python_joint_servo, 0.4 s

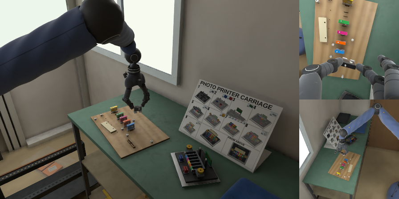R joints 37 123 -61 97 -66 22 154, 268 -966 158, 1 -3 -100, 21 -98 3, 66, tips 0 -29 176, 15 90 178, -15 31 181. Torso joints 627. Base. Camera -692 -567 736, 79 -39 -47, -45 -89 -1
arm.servo_j([0.643, 2.153, -1.069, 1.695, -1.158, 0.379, 2.686])
arm.gripper.move(0.066)
arm.move_thumb(0.000, -0.029, 0.176)
arm.move_index(0.015, 0.090, 0.178)
arm.move_middle(-0.015, 0.031, 0.181)
torso.move(0.627)
base.move(0.000, 0.000, 0.000)

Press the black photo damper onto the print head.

arm.servo_j([0.715, 2.257, -1.245, 1.651, -1.113, 0.429, 2.613])
arm.gripper.move(0.052)
arm.move_thumb(0.000, -0.020, 0.174)
arm.move_middle(-0.015, 0.018, 0.177)
